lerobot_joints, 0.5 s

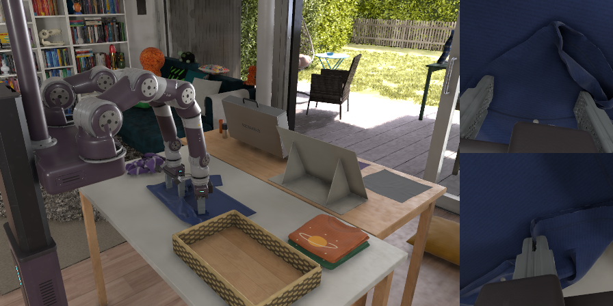R joints -10 65 32 72 -1 11 39, 438 -123 831, 0 0 -100, -48 -88 0, 2. L joints -10 78 13 76 0 14 10, 462 117 816, -1 0 -100, 1 -100 0, 94. Torso joints 877. Base. Camera -280 -1199 1602, 58 72 -38, 78 -63 0
{"right_j1.pos": -10.0, "right_j2.pos": 64.7, "right_j3.pos": 32.2, "right_j4.pos": 72.2, "right_j5.pos": -0.6, "right_j6.pos": 10.8, "right_j7.pos": 39.1, "right_grip.pos": 3, "left_j1.pos": -10.2, "left_j2.pos": 78.2, "left_j3.pos": 12.5, "left_j4.pos": 76.1, "left_j5.pos": 0.3, "left_j6.pos": 13.6, "left_j7.pos": 10.2, "left_grip.pos": 100, "t1.pos": 876.9, "forward.pos": 0.0, "left.pos": 0.0, "turn_left.pos": 0.0}

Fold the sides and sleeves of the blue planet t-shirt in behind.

{"right_j1.pos": -5.1, "right_j2.pos": 55.4, "right_j3.pos": 34.9, "right_j4.pos": 80.4, "right_j5.pos": -0.1, "right_j6.pos": 9.0, "right_j7.pos": 51.7, "right_grip.pos": 4, "left_j1.pos": -10.1, "left_j2.pos": 78.9, "left_j3.pos": 12.5, "left_j4.pos": 75.5, "left_j5.pos": 0.5, "left_j6.pos": 13.6, "left_j7.pos": 9.9, "left_grip.pos": 100, "t1.pos": 876.6, "forward.pos": 0.0, "left.pos": 0.0, "turn_left.pos": 0.0}
